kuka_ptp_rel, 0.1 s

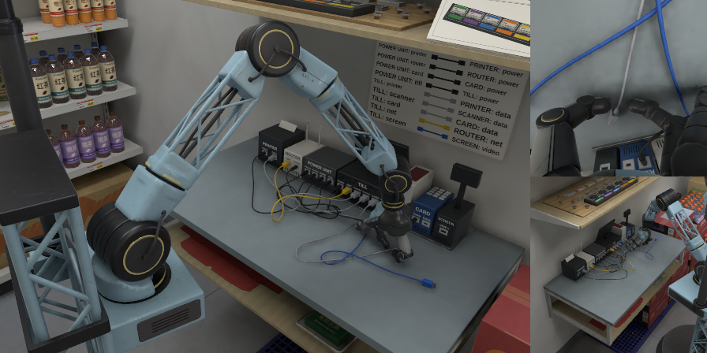R joints -9 42 -25 102 36 34 -119, 770 -105 4, 18 2 -98, 15 99 5, 23, tips 0 -24 157, 30 124 157, 0 23 160, -30 125 156. Torso joints 457. Base. Camera -126 -818 851, 47 73 -49, 85 -53 2

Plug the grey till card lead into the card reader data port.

GRIP(20.1)
SET_thumb({thumb_x 0.0, thumb_y 3.4, thumb_z -0.6})
SET_middle({middle_x 0.0, middle_y -3.7, middle_z 0.0})
